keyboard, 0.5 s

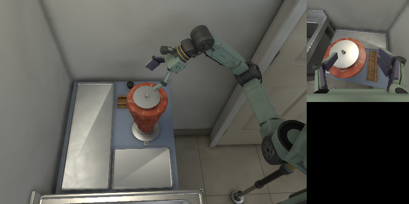R 27 750 602, -69 70 -18, -20 6 98, 105. Base. Camera 1089, 4 84 54, 100 -4 0

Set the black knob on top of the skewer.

> a4 f47 w99 i1 e11 l5 x48
